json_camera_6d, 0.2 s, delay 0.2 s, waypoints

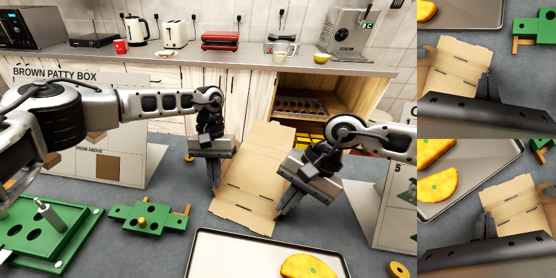R 170 155 438, -37 82 44, -79 -52 31, 2. L 17 110 499, 9 96 25, -93 -1 38, 2. Base. Camera 429, 0 -79 -61
{"right": {"position": [0.170, 0.155, 0.438], "rotation": [-0.488, 0.234, -0.841, -0.792, -0.523, 0.315], "gripper": 0.002}, "left": {"position": [0.017, 0.110, 0.499], "rotation": [-0.364, 0.269, -0.892, -0.927, -0.008, 0.376], "gripper": 0.002}, "base": [0.000, 0.000, 0.000]}

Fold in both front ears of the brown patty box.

{"right": {"position": [0.158, 0.141, 0.451], "rotation": [-0.849, -0.211, -0.485, -0.213, -0.702, 0.679], "gripper": 0.000}, "left": {"position": [0.040, 0.105, 0.499], "rotation": [0.295, 0.136, -0.946, -0.905, 0.358, -0.231], "gripper": 0.000}, "base": [0.000, 0.000, 0.000]}
